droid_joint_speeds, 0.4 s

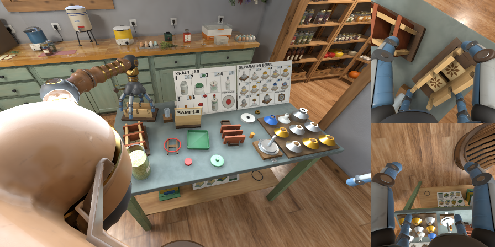R joints 63 78 -68 117 89 -115 -38, 584 -343 231, 0 0 -100, 0 100 0, 195, tips 0 -110 179, 109 0 179, 0 109 179, -109 0 179. L joints 81 87 -95 68 95 -100 -68, 517 761 78, -24 -17 -96, -57 82 1, 183, tips 0 102 179, 116 0 177, 1 -101 180, -115 0 177. Torso joints 303. Base. Head 37 44. Camera 101 52 691, 57 44 -70, 61 -79 0

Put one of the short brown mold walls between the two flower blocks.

[0.00, 0.00, 0.00, 0.00, 0.00, 0.00, 0.00, 0.00, 0.000, 0.000, 0.000, 0.000, 0.000, 0.000, 0.000, 0.000, 0.000, 0.000, 0.000, 0.000, 0.01, 0.05, 0.06, 0.08, 0.03, -0.07, 0.07, 0.02, 0.000, 0.010, 0.000, 0.034, 0.000, -0.018, 0.000, -0.016, -0.001, -0.034, 0.000, -0.018, 0.000, 0.000, 0.000, 0.000, 0.00, 0.00]
